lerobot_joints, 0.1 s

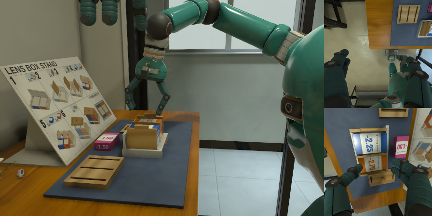R joints 144 51 -102 99 104 -71 71, 546 -44 880, 20 1 -98, 98 6 20, 65, tips 0 -44 145, 12 38 147, -12 38 147. L joints 164 90 -98 91 -61 115 -52, 454 340 1102, 0 0 -100, 0 -100 0, 126, tips 0 75 145, 12 -74 147, -12 -74 147. Torso joints 327. Base. Camera 334 663 1070, 21 -94 -25, -98 -22 -1
{"right_j1.pos": 144.5, "right_j2.pos": 50.9, "right_j3.pos": -102.0, "right_j4.pos": 98.8, "right_j5.pos": 103.8, "right_j6.pos": -71.0, "right_j7.pos": 70.5, "right_grip.pos": 52, "right_thumb_x.pos": 0.0, "right_thumb_y.pos": -44.1, "right_thumb_z.pos": 145.3, "right_index_x.pos": 11.5, "right_index_y.pos": 37.8, "right_index_z.pos": 146.8, "right_middle_x.pos": -11.5, "right_middle_y.pos": 38.3, "right_middle_z.pos": 146.7, "left_j1.pos": 164.2, "left_j2.pos": 89.6, "left_j3.pos": -98.1, "left_j4.pos": 90.9, "left_j5.pos": -60.7, "left_j6.pos": 115.2, "left_j7.pos": -52.1, "left_grip.pos": 100, "left_thumb_x.pos": 0.0, "left_thumb_y.pos": 75.1, "left_thumb_z.pos": 145.4, "left_index_x.pos": 11.5, "left_index_y.pos": -74.1, "left_index_z.pos": 146.5, "left_middle_x.pos": -11.5, "left_middle_y.pos": -74.1, "left_middle_z.pos": 146.5, "t1.pos": 327.5, "forward.pos": 0.0, "left.pos": 0.0, "turn_left.pos": 0.0}

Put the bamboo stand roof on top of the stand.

{"right_j1.pos": 142.4, "right_j2.pos": 56.1, "right_j3.pos": -103.2, "right_j4.pos": 94.2, "right_j5.pos": 108.3, "right_j6.pos": -73.6, "right_j7.pos": 59.6, "right_grip.pos": 39, "right_thumb_x.pos": 0.0, "right_thumb_y.pos": -36.1, "right_thumb_z.pos": 145.3, "right_index_x.pos": 11.5, "right_index_y.pos": 25.8, "right_index_z.pos": 146.8, "right_middle_x.pos": -11.5, "right_middle_y.pos": 26.3, "right_middle_z.pos": 146.7, "left_j1.pos": 164.2, "left_j2.pos": 89.6, "left_j3.pos": -98.1, "left_j4.pos": 90.9, "left_j5.pos": -60.7, "left_j6.pos": 115.2, "left_j7.pos": -52.1, "left_grip.pos": 100, "left_thumb_x.pos": 0.0, "left_thumb_y.pos": 75.1, "left_thumb_z.pos": 145.4, "left_index_x.pos": 11.5, "left_index_y.pos": -74.1, "left_index_z.pos": 146.5, "left_middle_x.pos": -11.5, "left_middle_y.pos": -74.1, "left_middle_z.pos": 146.5, "t1.pos": 327.3, "forward.pos": 0.1, "left.pos": 0.0, "turn_left.pos": 0.0}
